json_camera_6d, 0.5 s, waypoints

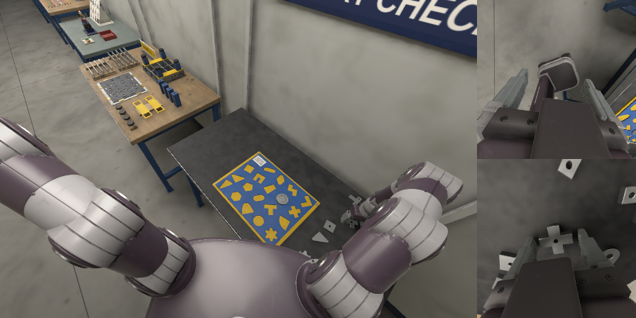R 517 284 855, 0 59 80, 98 15 -11, 72. L -427 237 670, 0 60 80, 65 -61 46, 94. Base. Camera 874, 0 -60 -80
{"right": {"position": [0.517, 0.284, 0.855], "rotation": [0.185, -0.791, 0.583, 0.983, 0.148, -0.111], "gripper": 0.072}, "left": {"position": [-0.427, 0.237, 0.670], "rotation": [-0.763, -0.519, 0.385, 0.646, -0.610, 0.459], "gripper": 0.094}, "base": [0.000, 0.000, 0.000]}

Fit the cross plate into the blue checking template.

{"right": {"position": [0.516, 0.284, 0.855], "rotation": [0.185, -0.792, 0.582, 0.983, 0.148, -0.112], "gripper": 0.046}, "left": {"position": [-0.427, 0.237, 0.671], "rotation": [-0.763, -0.519, 0.386, 0.646, -0.610, 0.458], "gripper": 0.094}, "base": [0.000, 0.000, 0.000]}
